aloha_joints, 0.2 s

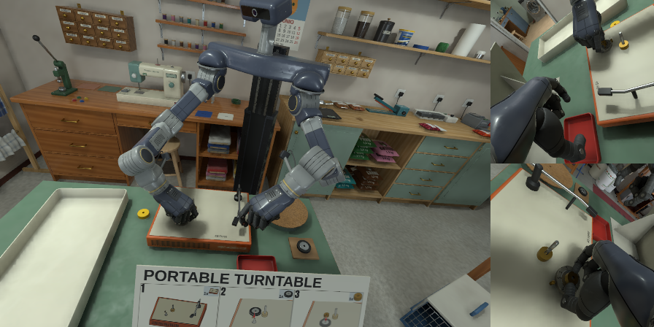R joints 6 67 -45 36 77 -86 -80, 597 -30 64, 1 0 -100, -16 99 -1, 9, tips 18 30 107, 18 63 108, 7 45 63, -10 42 56, -22 42 51. L joints 40 58 -46 80 65 -87 -30, 571 209 152, 0 -1 -100, -65 76 -1, 39, tips 15 -10 115, 15 -84 116, 6 -43 74, -10 -40 66, -21 -39 60. Torso joints 570. Base. Camera 1001 256 634, -80 -21 -56, -35 93 14
[0.703, 1.020, -0.808, 1.391, 1.140, -1.523, -0.529, 0.41, 0.015, -0.010, 0.115, 0.015, -0.084, 0.116, 0.006, -0.043, 0.074, -0.010, -0.040, 0.066, -0.021, -0.039, 0.060, 0.097, 1.166, -0.792, 0.631, 1.344, -1.508, -1.400, 0.09, 0.018, 0.030, 0.107, 0.018, 0.063, 0.108, 0.007, 0.045, 0.063, -0.010, 0.042, 0.056, -0.022, 0.042, 0.051, 0.570, 0.000, 0.000, 0.000]

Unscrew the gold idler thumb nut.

[0.703, 1.020, -0.807, 1.394, 1.141, -1.524, -0.528, 0.41, 0.015, -0.009, 0.115, 0.015, -0.084, 0.116, 0.006, -0.044, 0.074, -0.010, -0.040, 0.066, -0.021, -0.039, 0.060, 0.140, 1.117, -0.791, 0.740, 1.305, -1.458, -1.253, 0.13, 0.017, 0.027, 0.107, 0.018, 0.066, 0.108, 0.007, 0.044, 0.063, -0.010, 0.042, 0.056, -0.021, 0.042, 0.051, 0.570, 0.000, 0.000, 0.000]
